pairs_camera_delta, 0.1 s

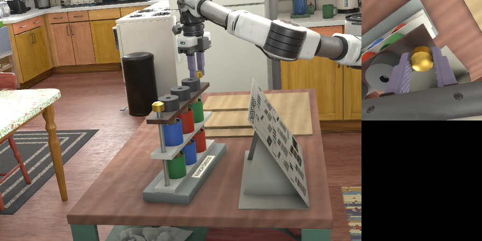R 52 -148 1602, 10 94 31, 62 -30 72, 31. Base. Camera 1501, -10 -94 -31

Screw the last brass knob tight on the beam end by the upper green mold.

position x=+1 y=+1 z=+1 grip=+10 | base forward=+0 left=+0 turn_left=+0.0
